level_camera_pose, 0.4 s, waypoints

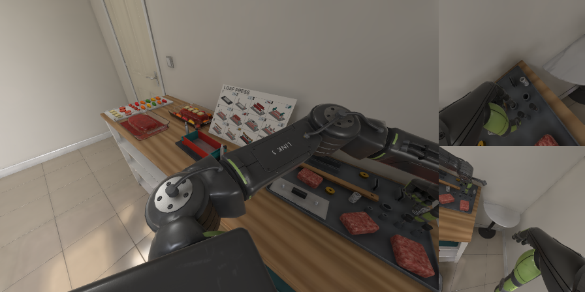R 338 132 -272, 0 100 0, 94 0 33, 96, tips 15 -12 123, 21 106 124, 4 106 125, -13 107 122, -28 104 102. L 570 405 219, 0 100 1, -67 1 -74, 15, tips 15 -26 125, 15 -68 126, 6 -44 74, -10 -40 66, -21 -39 59. Base. Head 71 37. Camera 497, 0 60 80, 100 0 0
R585533182500600500594500533096t500500500i500500500m500500500r500500500l500500500 L642601305500600501433501426015t500500500i500500500m500500500r500500500l500500500 B500500500 E500500

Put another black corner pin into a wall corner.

L642609305500600501434501425002t500492500i501512500r500500499
